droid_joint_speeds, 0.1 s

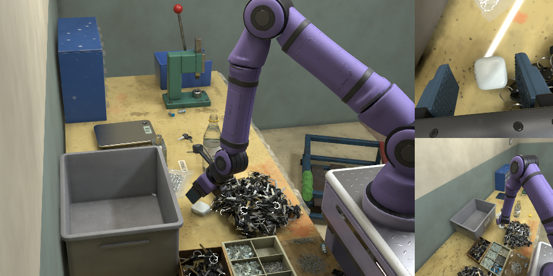R joints 42 54 9 124 -154 36 -14, 677 -413 78, 35 -46 -82, -78 -62 1, 66. Camera 1005 962 1060, -21 -85 -49, -97 23 3

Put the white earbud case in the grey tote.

[0.05, 0.25, 0.01, -0.15, -0.10, 0.10, 0.03, 0.30]
